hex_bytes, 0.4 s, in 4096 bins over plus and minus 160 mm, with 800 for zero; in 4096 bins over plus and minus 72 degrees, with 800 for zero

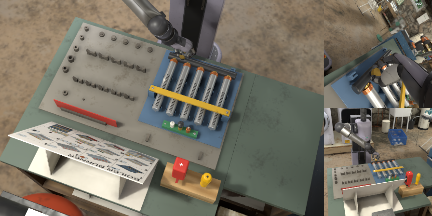R 113 1267 759, 0 100 -3, 99 0 -15, 18, tips 9 24 104, 20 52 105, 7 57 105, -9 36 47. Base. Camera 1344, 2 92 39, 100 -3 0

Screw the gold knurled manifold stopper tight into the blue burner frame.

800800800800800800C267706738A98218BB83E8268F4863800800800800800800
